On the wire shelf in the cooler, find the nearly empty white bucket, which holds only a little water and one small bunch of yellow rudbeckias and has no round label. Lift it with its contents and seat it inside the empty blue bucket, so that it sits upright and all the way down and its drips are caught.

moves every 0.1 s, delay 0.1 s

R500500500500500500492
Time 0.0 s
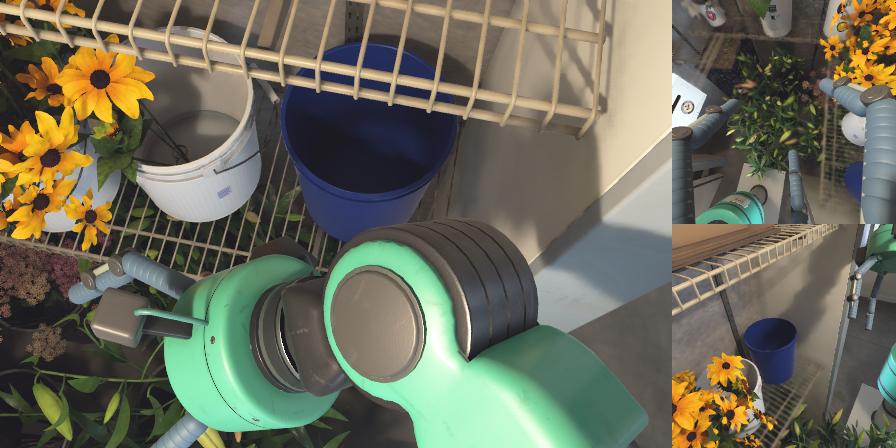C571 R459627263429571498454457578128e580568158

R497503507500502499500
R493508519499505498476
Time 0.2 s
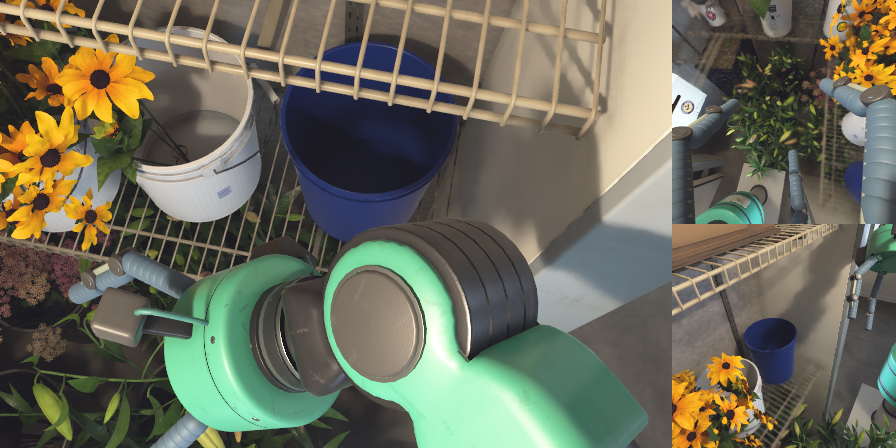C571 R459627264429571498455457578128e580568158

R489515532499509499500
R487520542500512499460
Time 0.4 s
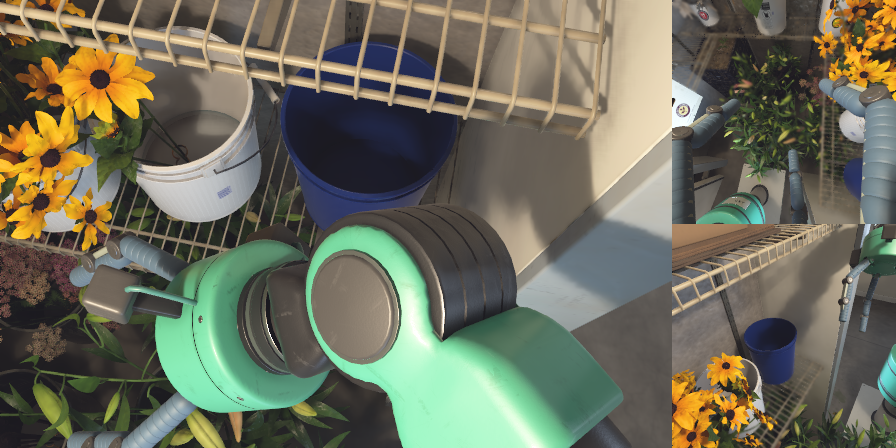C571 R457629269431572501458459581121e578568160

R488523545502514501474
R489526547505516503478
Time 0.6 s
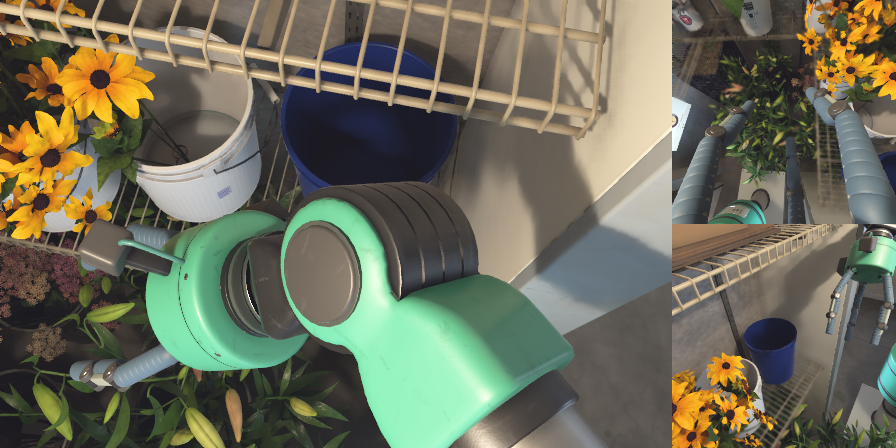C571 R454634278431572507465459584085e575567166

R494527544507517504500
R497527539508517504487
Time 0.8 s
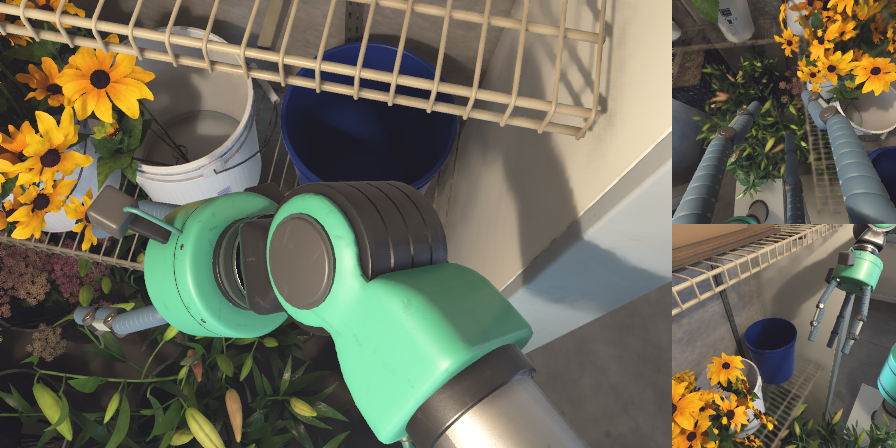C571 R452640288431570517476455586067e573567170

R500527537509517505500
R503527535509517505500
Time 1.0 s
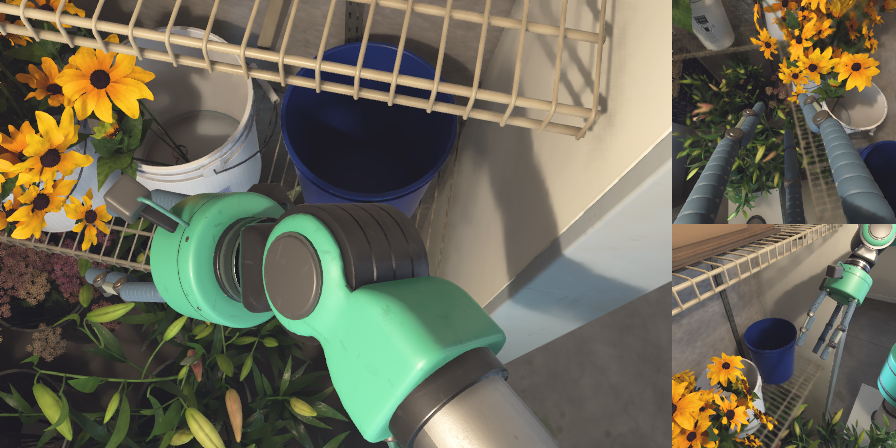C571 R451646297432567529488450586061e571568171

R506527534509517504500
R507528533509518504500
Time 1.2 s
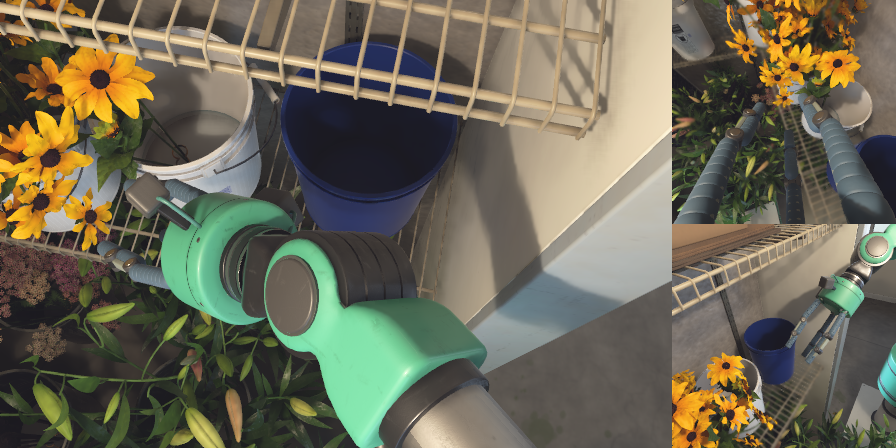C571 R451652304434562542500445583060e571569173

R508528531508518503500
R508528530508518502500
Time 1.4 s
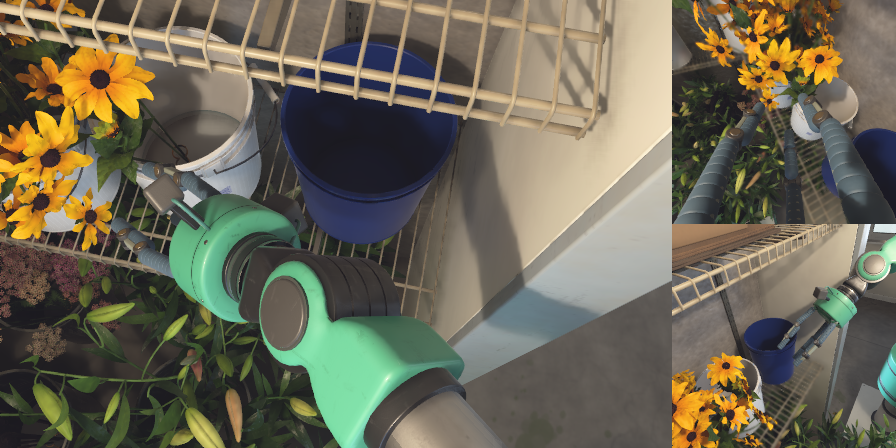C571 R453658312438558553513440579060e569569175

R508526531508518502500
R509526530508518502500
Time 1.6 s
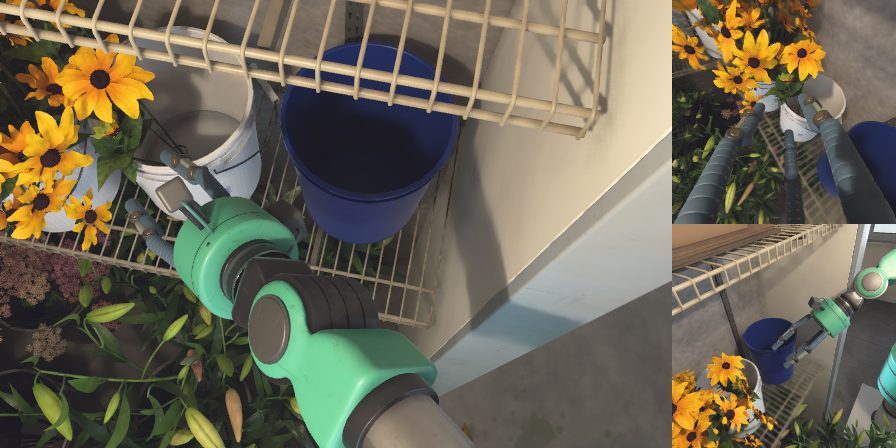C571 R454664318445554564523436574060e567570178

R509524530507518501500
R509522529507518500500
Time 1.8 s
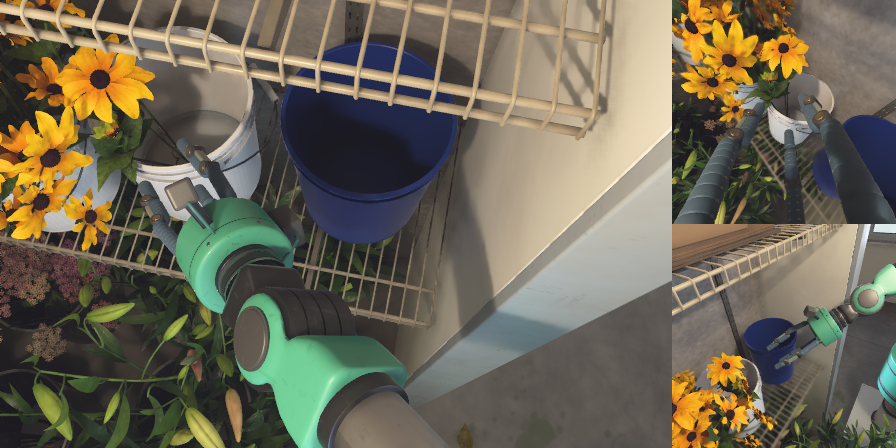C571 R456669325453549573533433567060e562570183

R510520529506518499500
R511519527505519498500
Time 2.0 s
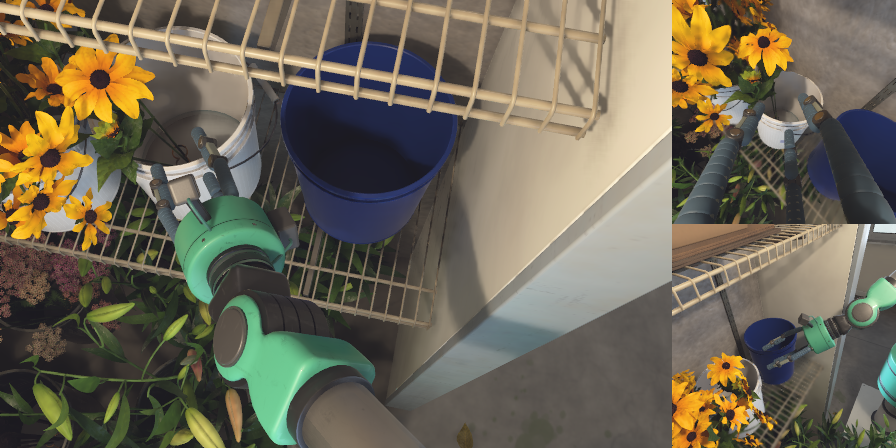C571 R458674331463546581541430559060e557569189

R510518527504519497500
R509517527503519497500
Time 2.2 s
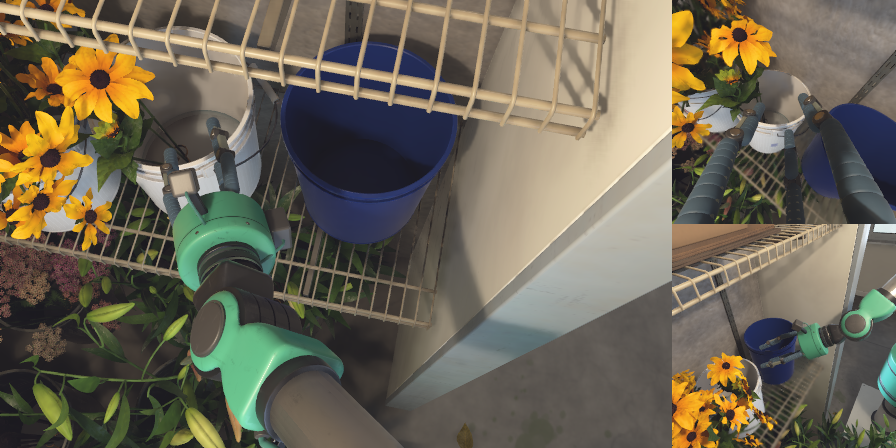C571 R460678337475544586548428550060e550571195

R510516527502519496500
R509515527501519496500
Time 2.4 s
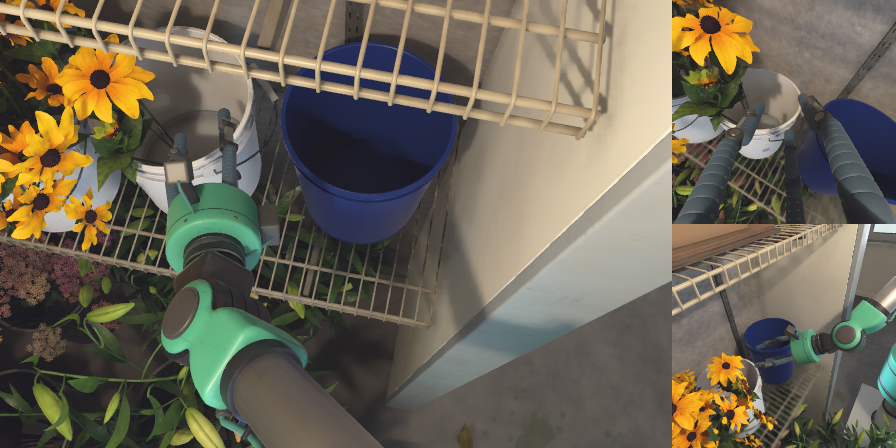C571 R462682343489543590553426542060e543573202

R508514526501519496500
R508513526501519495500
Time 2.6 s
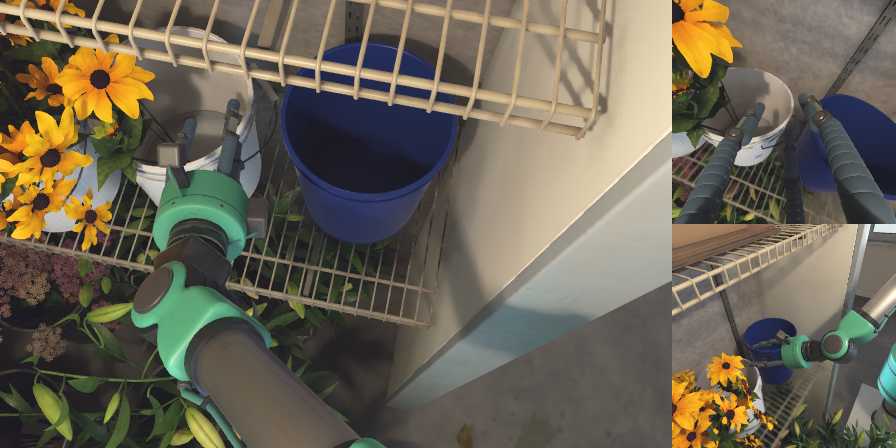C571 R464685349502543590556425534060e536576208

R506511522501516496500
R503508516502512497500
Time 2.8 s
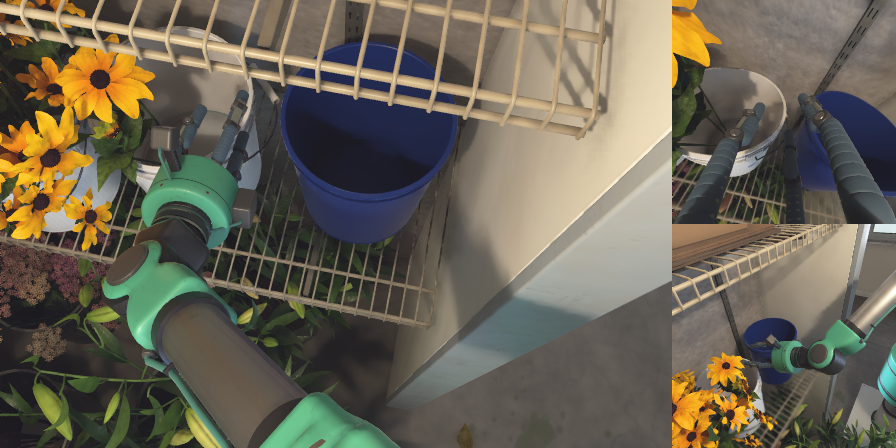C571 R465688355516542589557423527060e528579215

R503503508502507498500
hold
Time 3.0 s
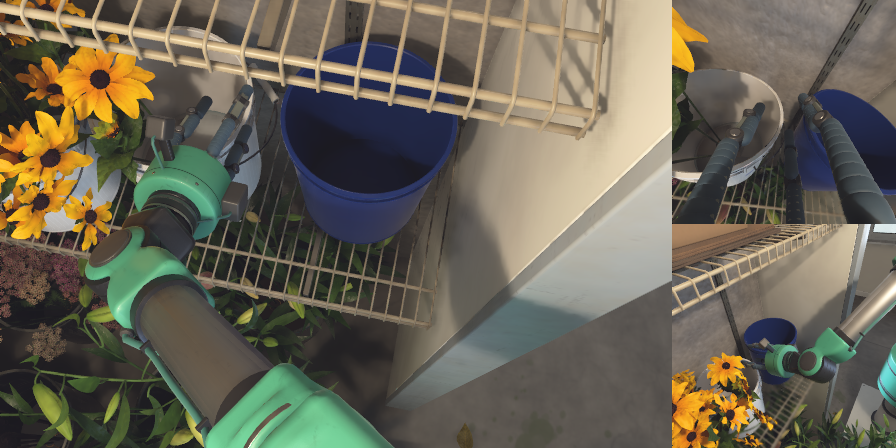C571 R466689358523541588558421521060e523583220

hold
R501498500500500500500
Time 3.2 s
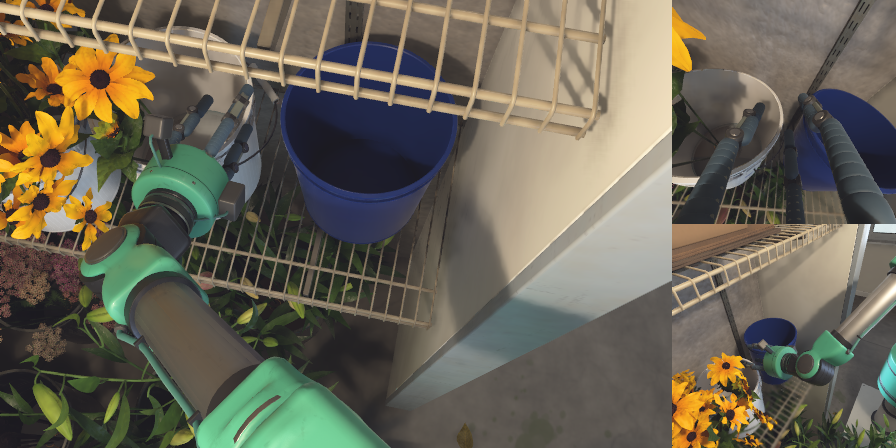C571 R466689358524541588558421520060e522584221

hold
hold
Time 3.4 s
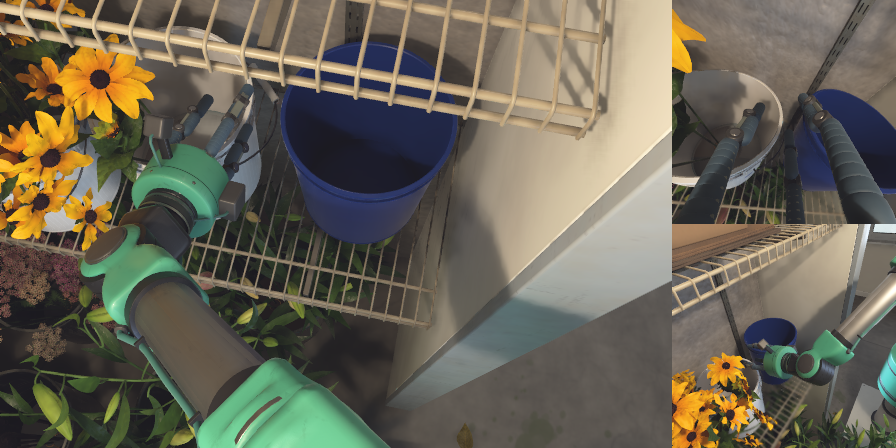C571 R466689358524541588558421520060e522584221

R504506507
R509516519500501501500
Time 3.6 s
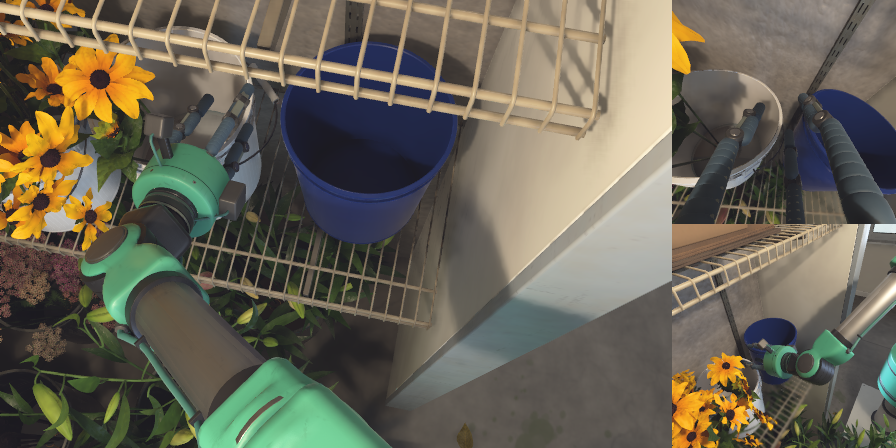C571 R466689358524541588558421520060e522584221

R511526523501502502500
R508533517501502503492
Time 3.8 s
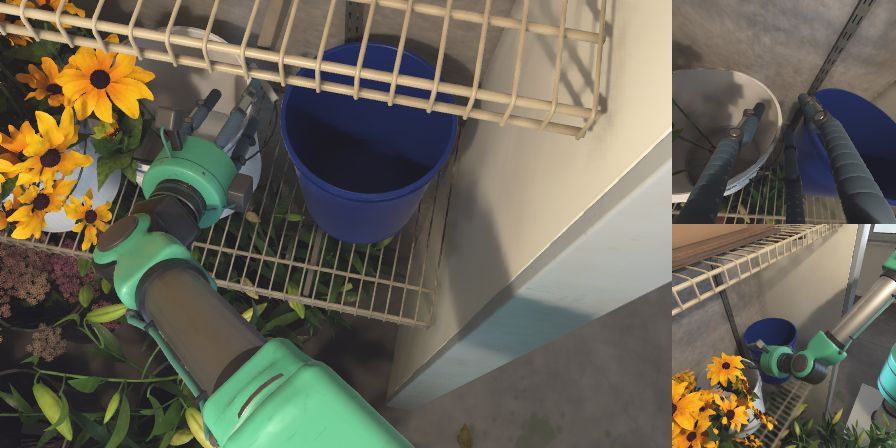C571 R468694364525541588559422520060e521586224

R504533508501502502500
R502530503500501501482
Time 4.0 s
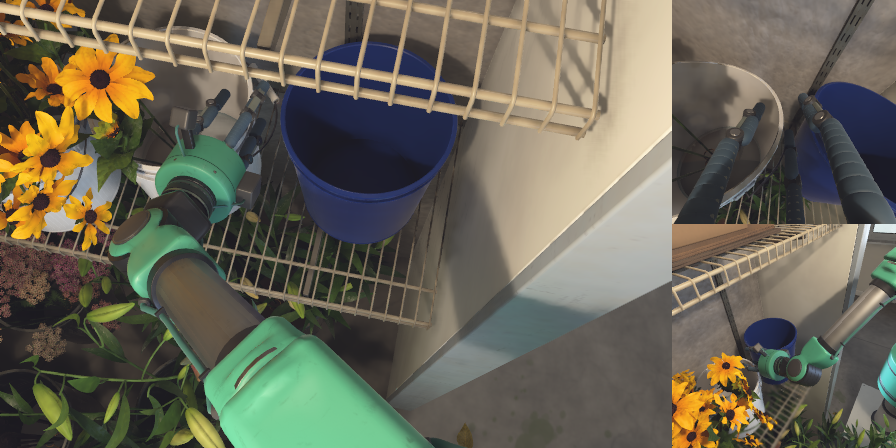C571 R470701366526541588561423518060e519589229

R500522500502502505500
R501513499504505511488
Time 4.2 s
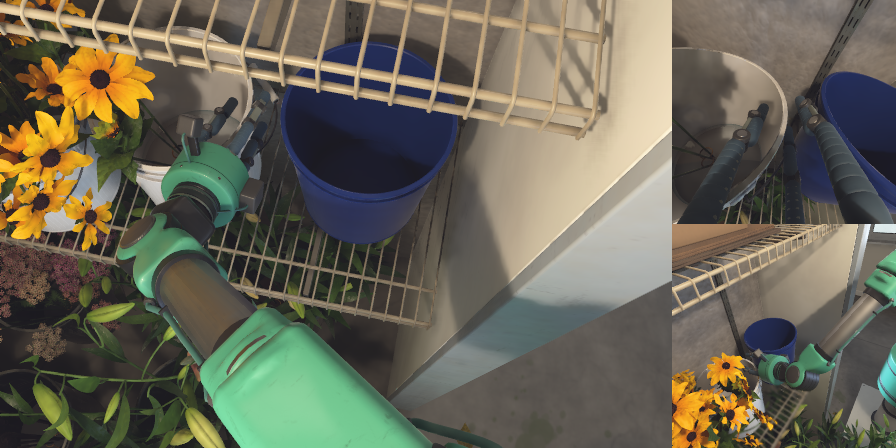C571 R470708367526541587562423517043e516592232

R500508500504507515500
R500505500505507516463
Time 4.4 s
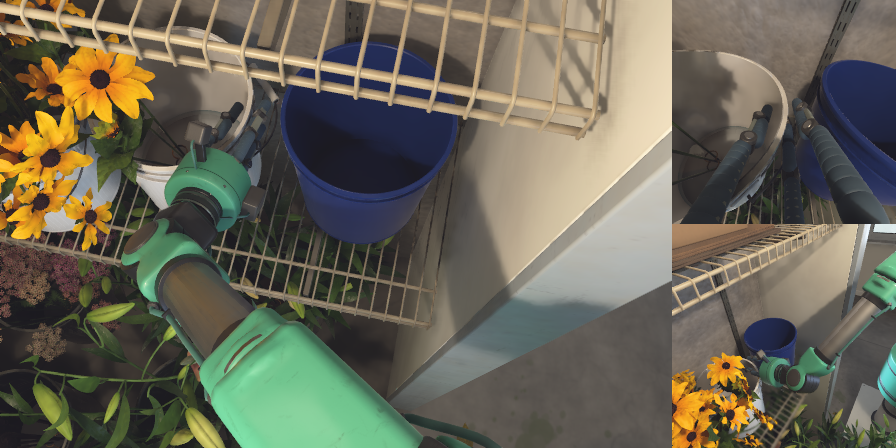C571 R470710367526540588570429512037e515594233

R500503500504505512500
R499502500
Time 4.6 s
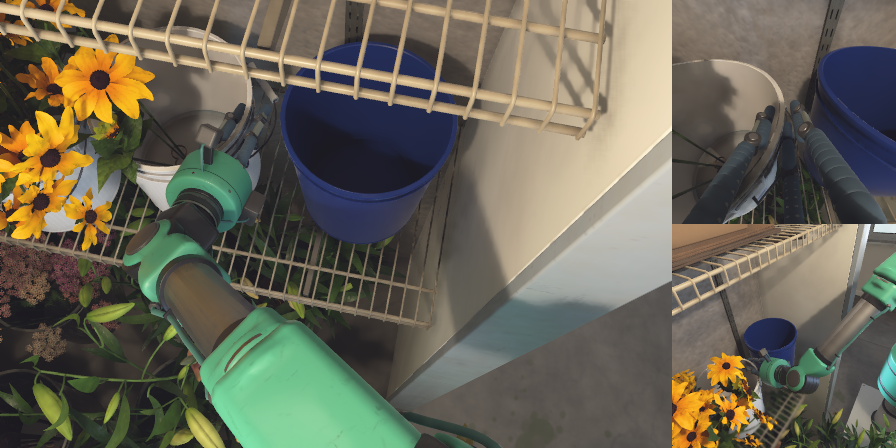C571 R470711367526540588578437506029e515594233

hold
hold
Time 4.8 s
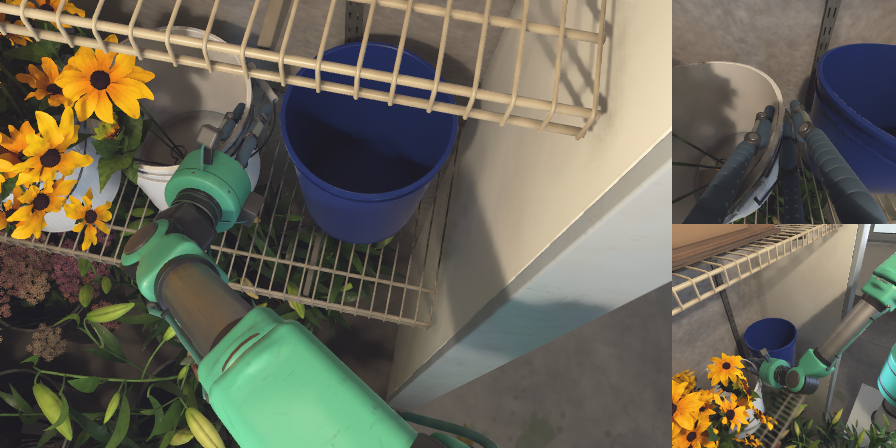C571 R470711367527540587578437505029e514595233

hold
R500502500
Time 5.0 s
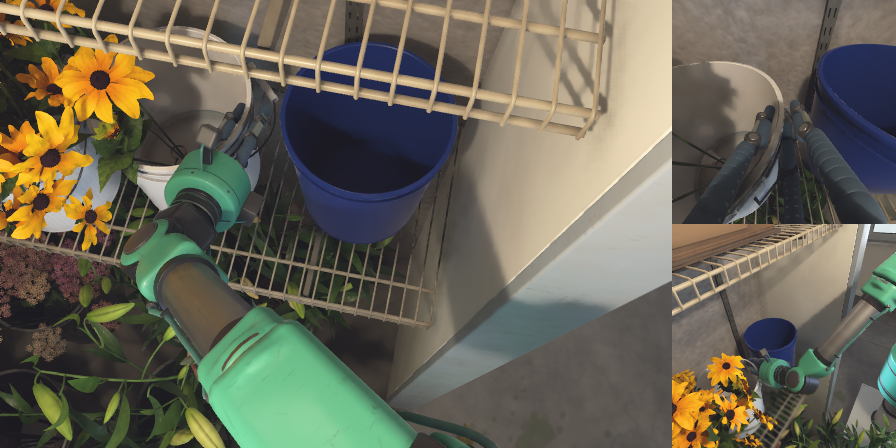C571 R470711367527540587578437505029e514595233

hold
hold
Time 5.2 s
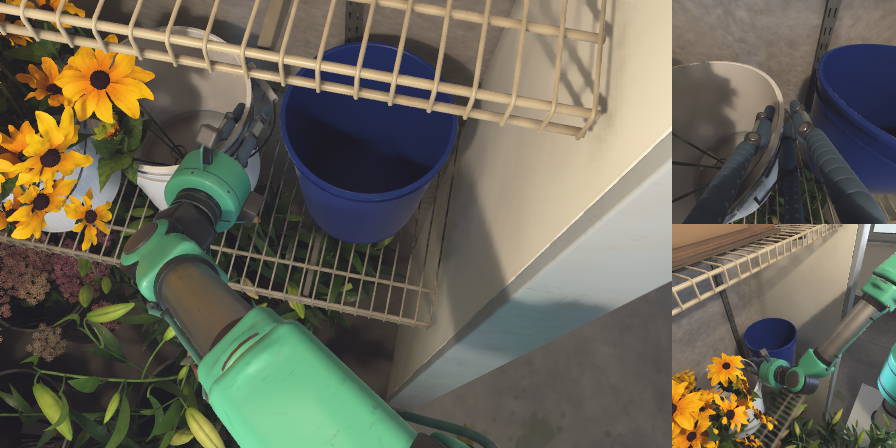C571 R470711367527540587578437505029e514595233

hold
hold
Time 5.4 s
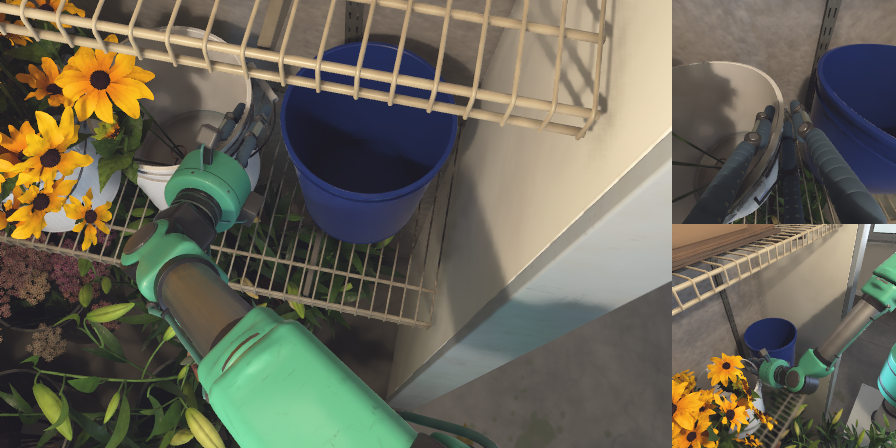C571 R470711367527540587578437505029e514595233

hold
hold
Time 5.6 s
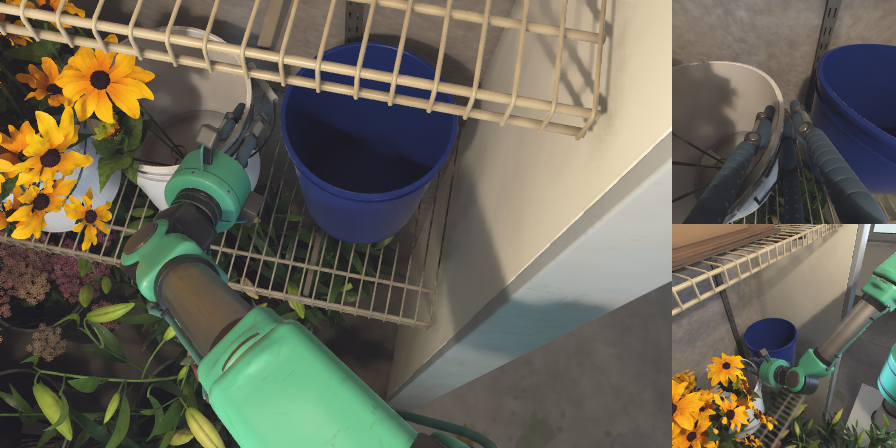C571 R470711367527540587578437505029e514595233

hold
hold
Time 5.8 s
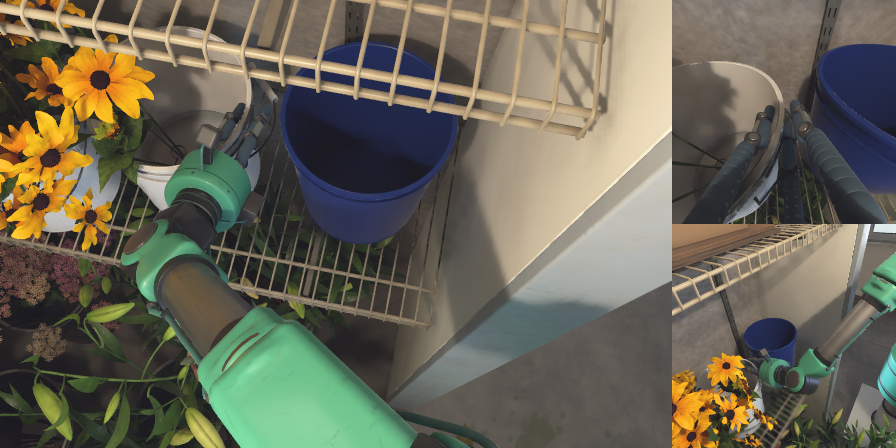C571 R470711367527540587578437505029e514595233

hold
hold
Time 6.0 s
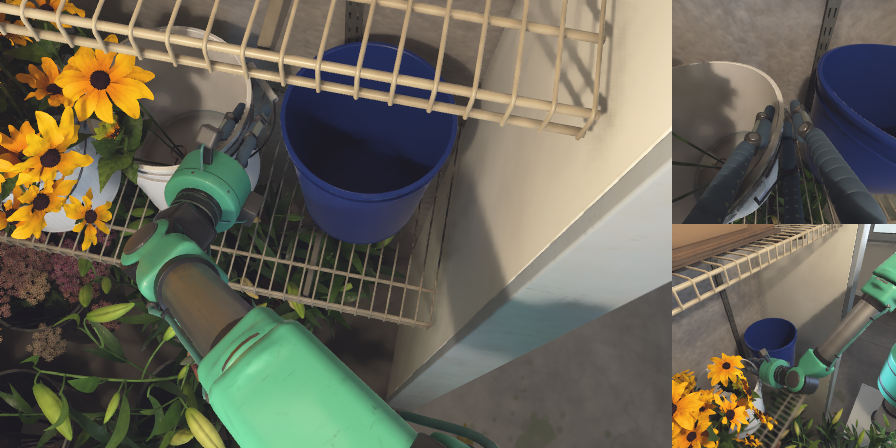C571 R470711367527540587578437505029e514595233

hold
hold
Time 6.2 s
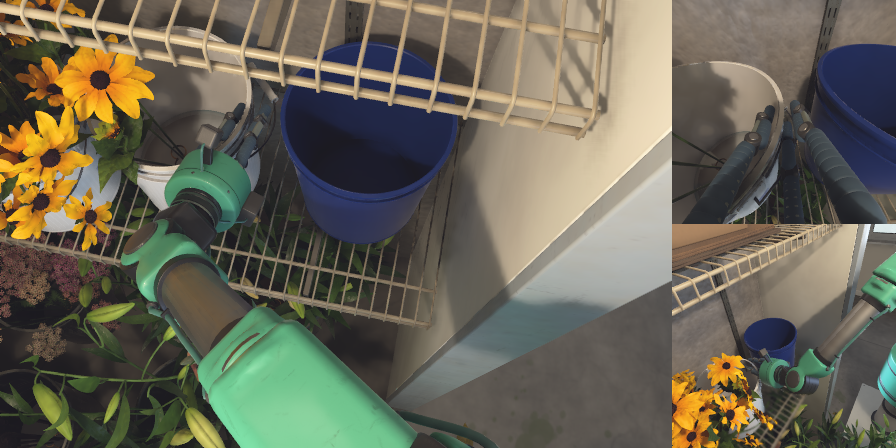C571 R470711367527540587578437505029e514595233

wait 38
R501501501501500504500
R504493508500498504500
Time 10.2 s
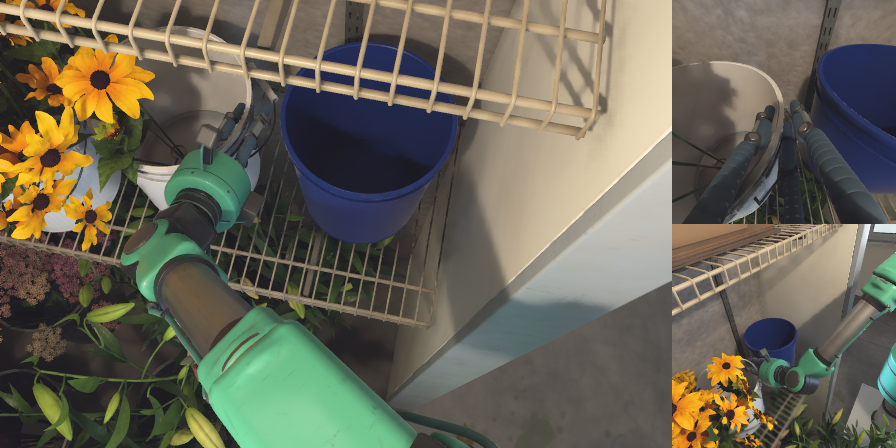C571 R470711367527540587578437505029e514595233

R509484517500496505500
R513472524500496506500
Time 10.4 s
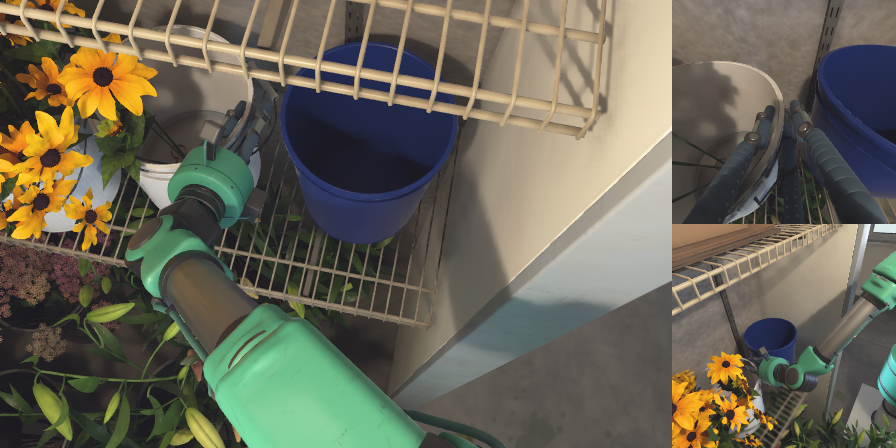C571 R471710369525542587578438508029e516594233

R513462524501497506500
R510460522499498506500
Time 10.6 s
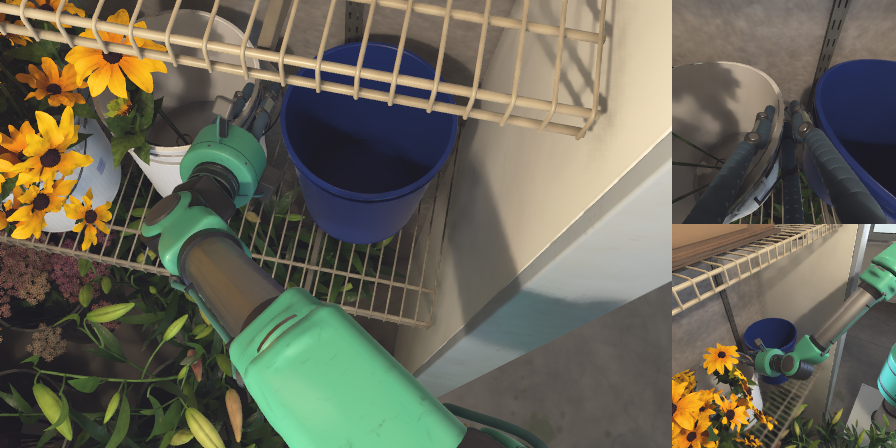C571 R474705374522544587578438512029e520592234

R509461519499500505500
R505462511499502503500
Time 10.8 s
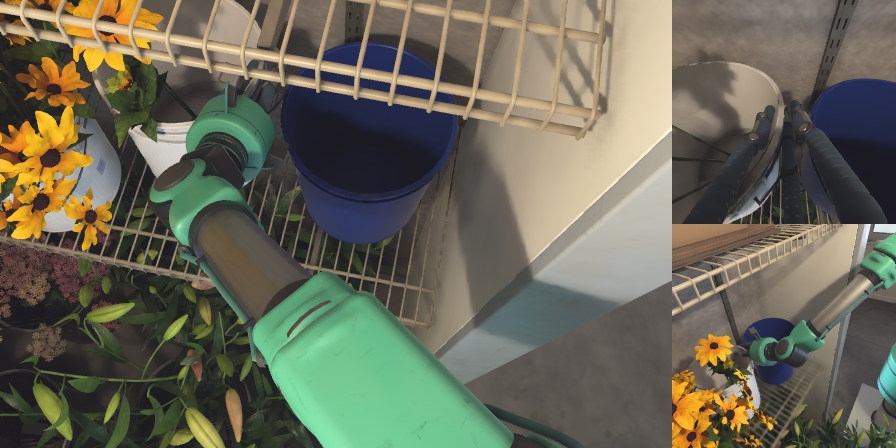C571 R477697379520547586578440515029e524589233

R504466503500504503500
R510472495500505504500
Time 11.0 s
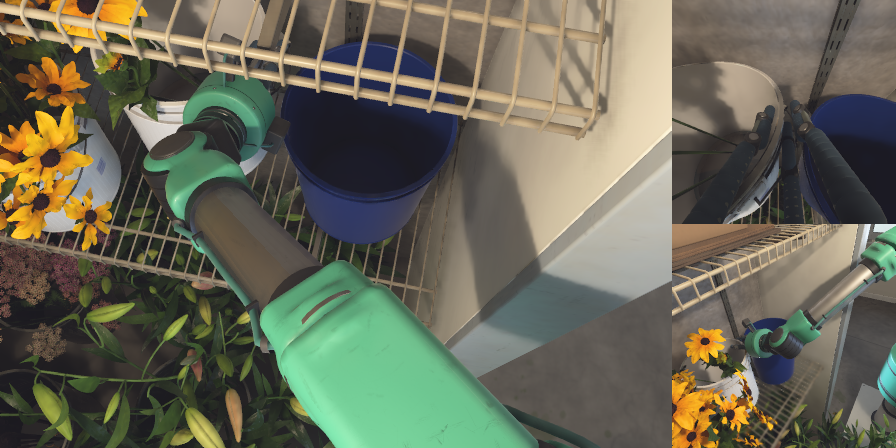C571 R478690381523548585577438515029e526587232

R517478489502506506500
R520481487503507509500
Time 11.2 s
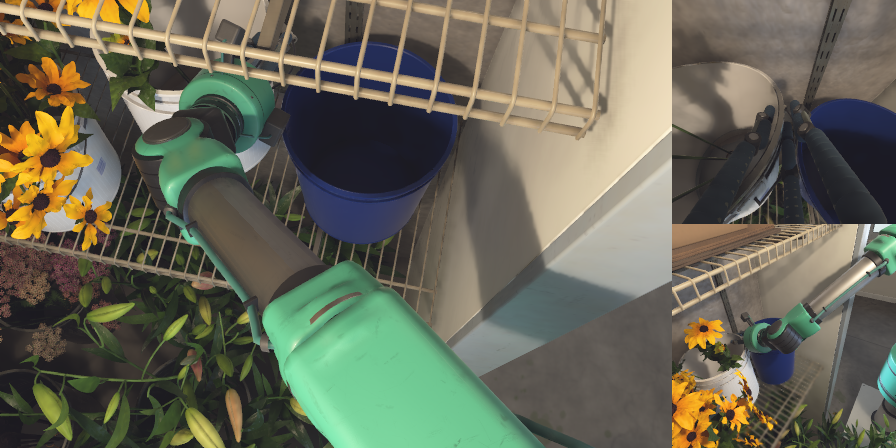C571 R481685380526549583578439512029e528585230

R518483488503507511500
R511479490503506512500
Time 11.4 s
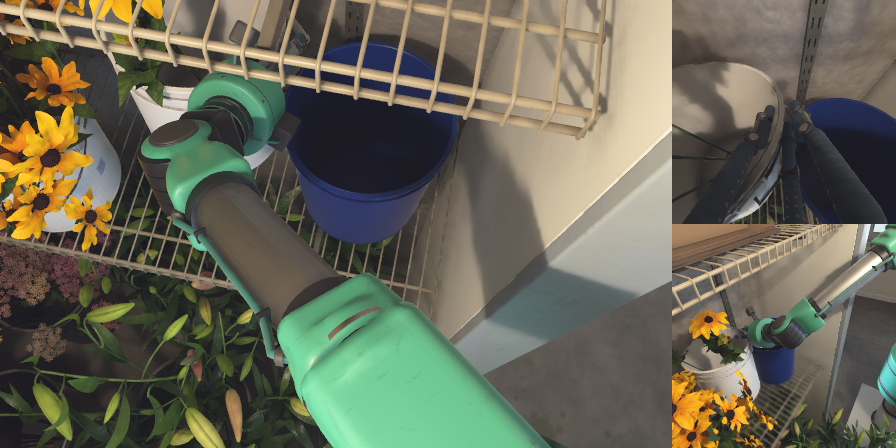C571 R485682377528549582581442507029e530583227

R504475492504505510500
R498483495503503508500
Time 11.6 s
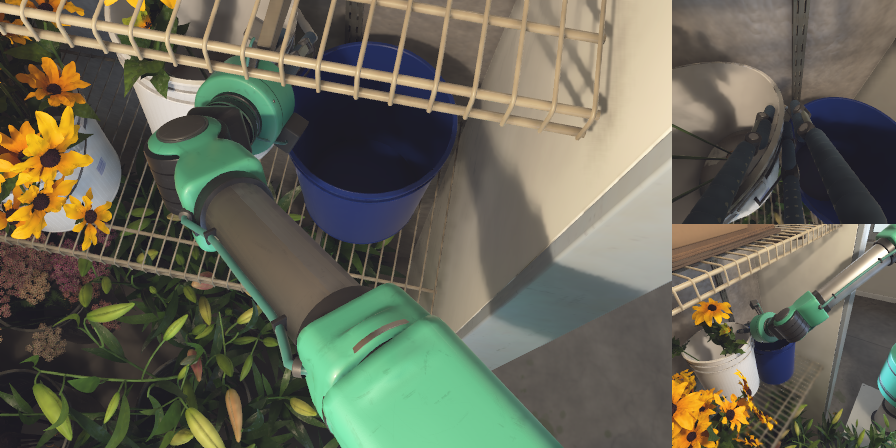C571 R487677375529549582584446503029e533581224

hold
hold
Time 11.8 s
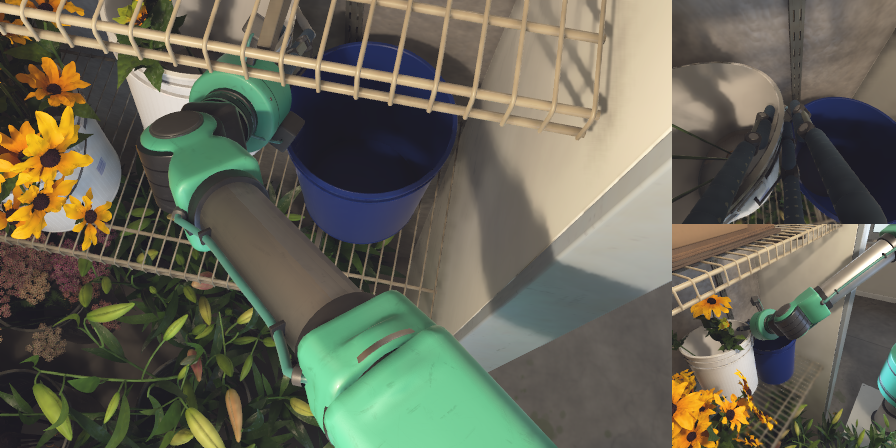C571 R487675375529550582586448501029e533580223

hold
R499497499501500505500
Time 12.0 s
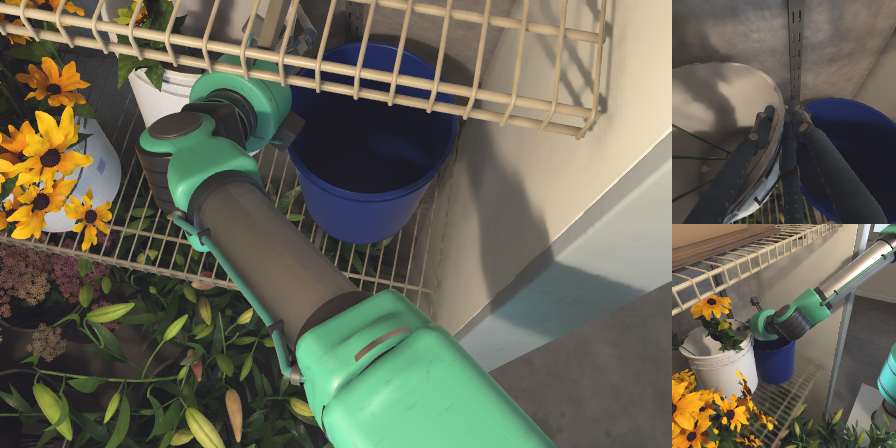C571 R487675375530549582585447501029e533580223

hold
hold
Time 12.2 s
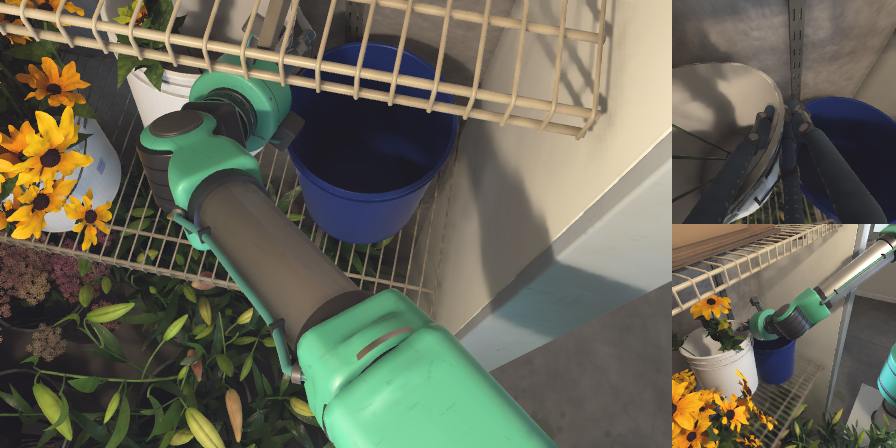C571 R487675375529550581585448502029e533580223

hold
hold
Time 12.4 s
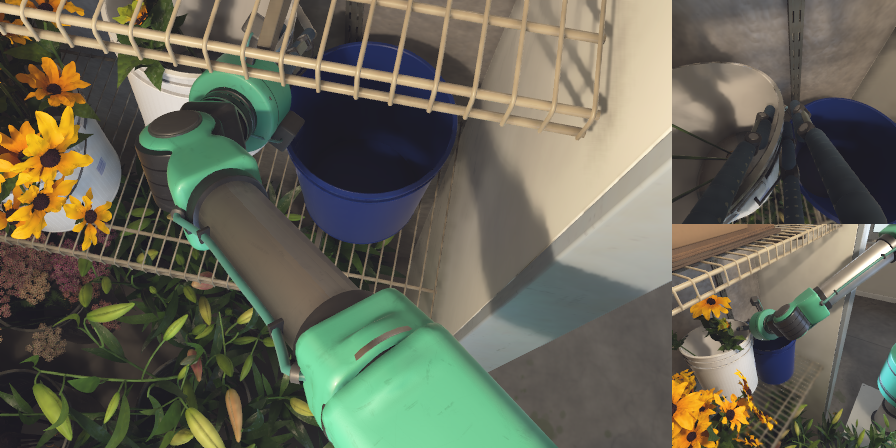C571 R487675375530549582585447500029e533580223

hold
hold
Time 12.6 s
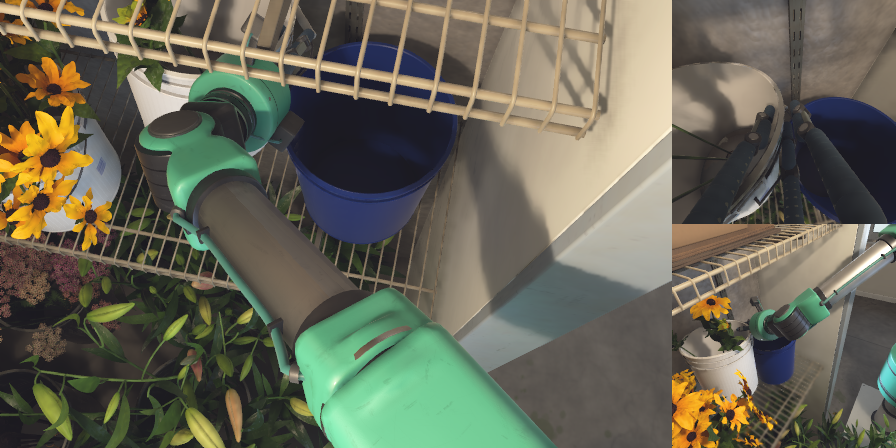C571 R487675375529550581585448502029e533580223

hold
hold
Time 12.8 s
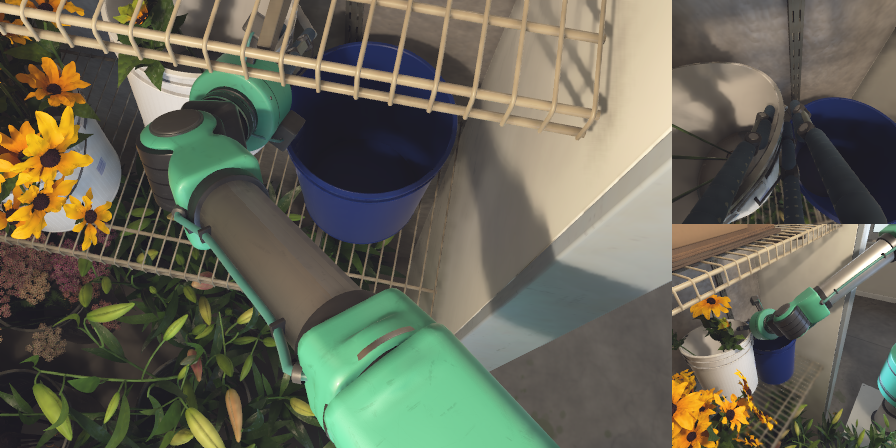C571 R487675375530549582585447501029e533580223

hold
hold
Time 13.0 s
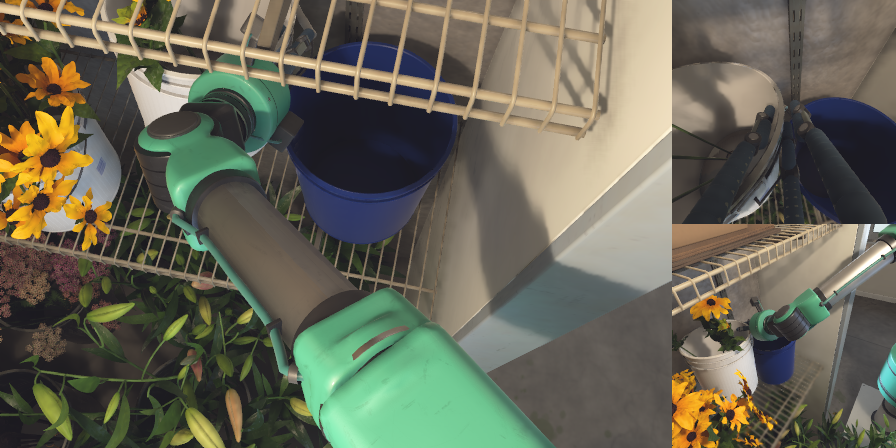C571 R487675375530550582585447501029e533580223

hold
hold
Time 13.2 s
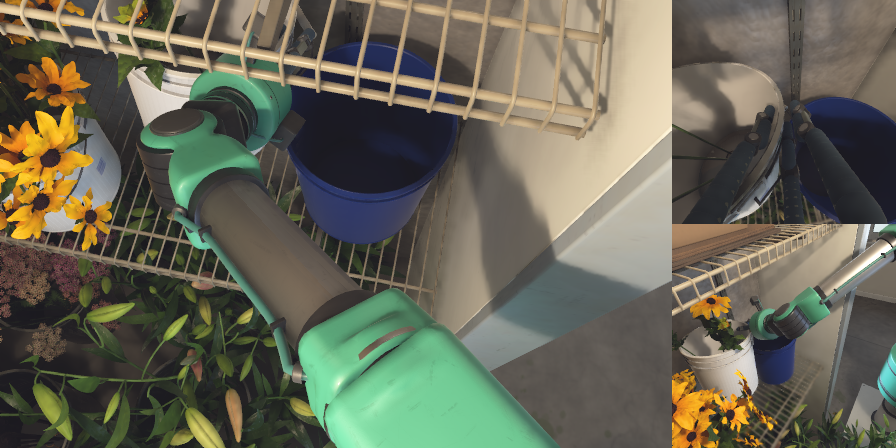C571 R487675375529550582585448501029e533580223

hold
hold
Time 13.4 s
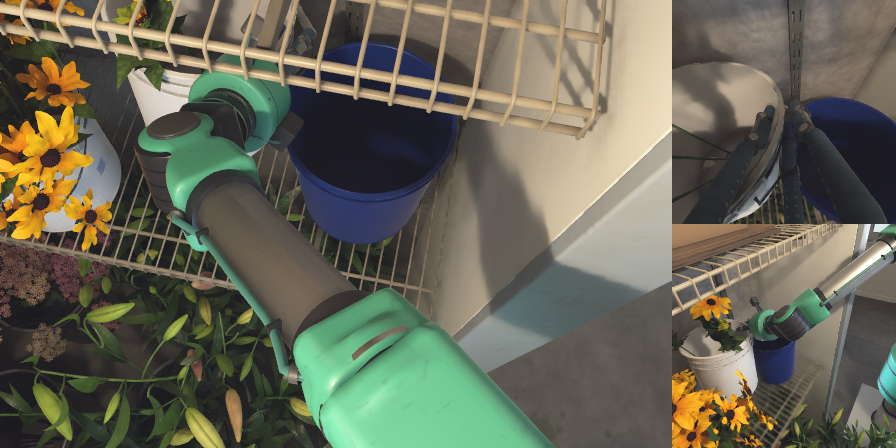C571 R487675375530549582585447501029e533580223

hold
hold
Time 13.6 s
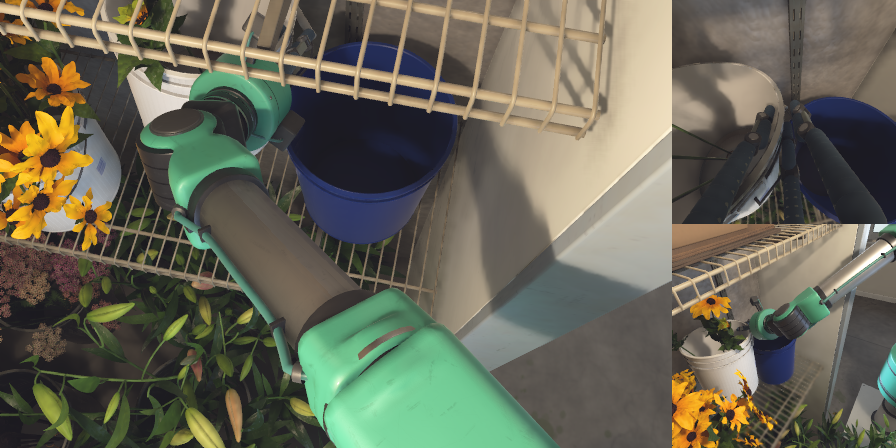C571 R487675375529550581585448502029e533580223

hold
hold
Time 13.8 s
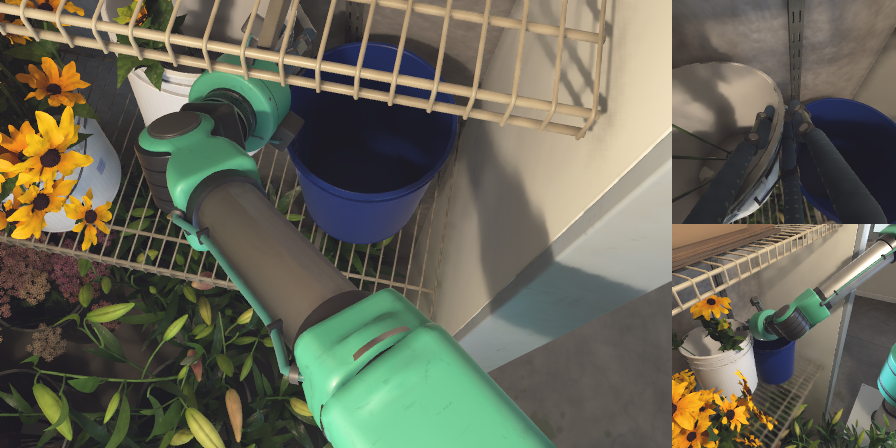C571 R487675375530549582585447500029e533580223

hold
hold
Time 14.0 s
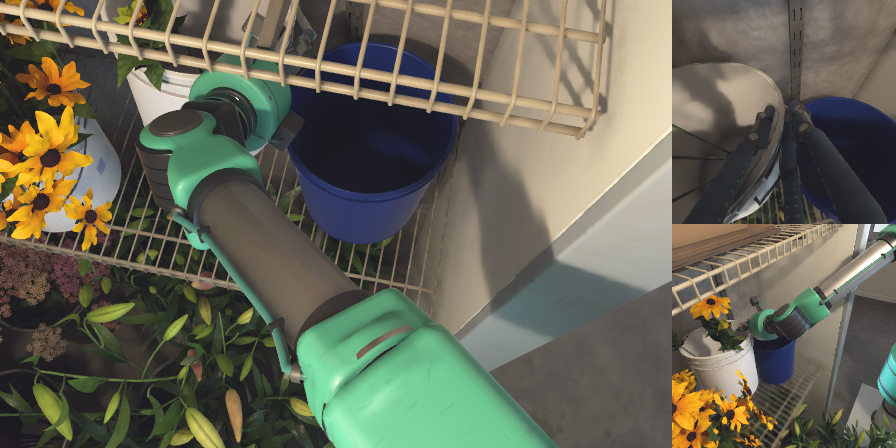C571 R487675375529550581585448502029e533580223

hold
hold
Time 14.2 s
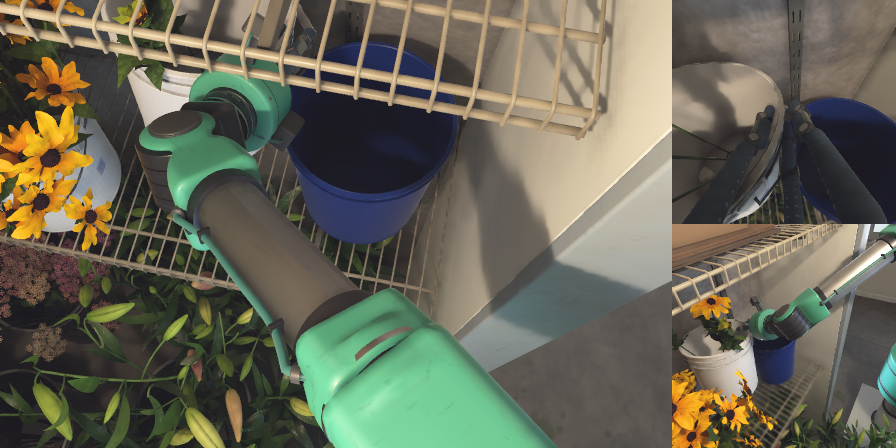C571 R487675375530549582585447500029e533580223

hold
hold
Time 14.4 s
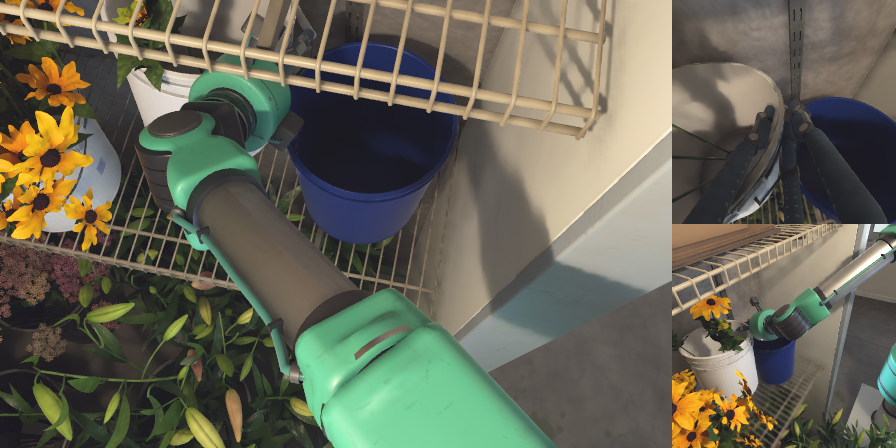C571 R487675375529550581585448502029e533580223

hold
hold
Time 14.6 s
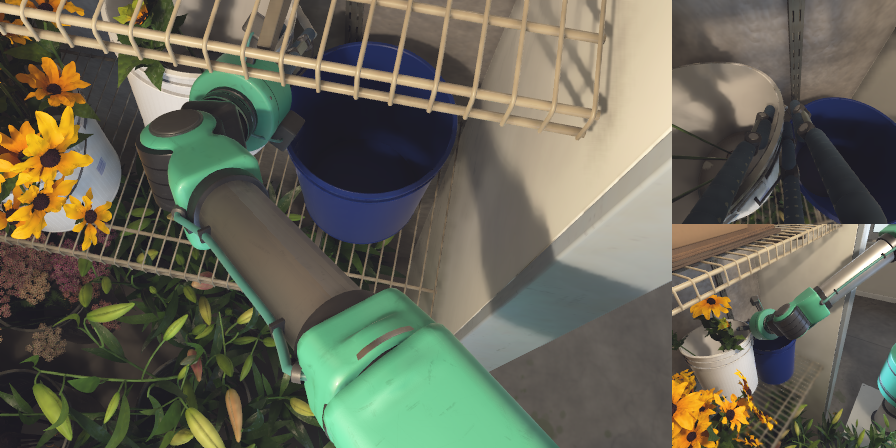C571 R487675375530549582585447501029e533580223

hold
hold
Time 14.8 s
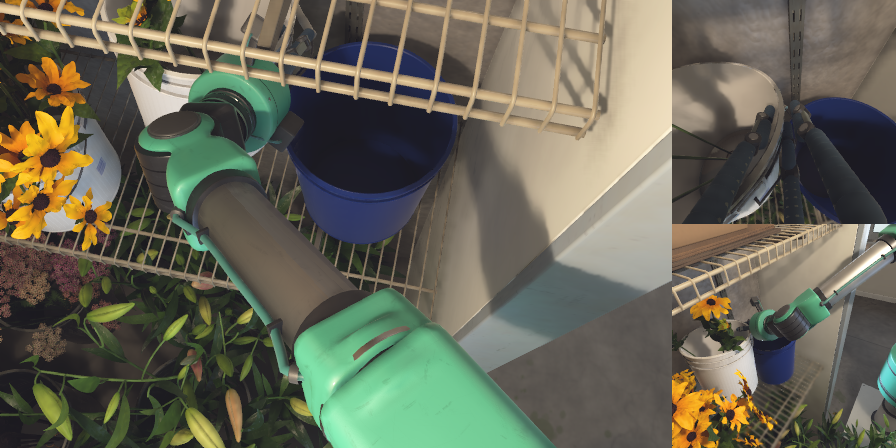C571 R487675375530550582585447501029e533580223

hold
hold
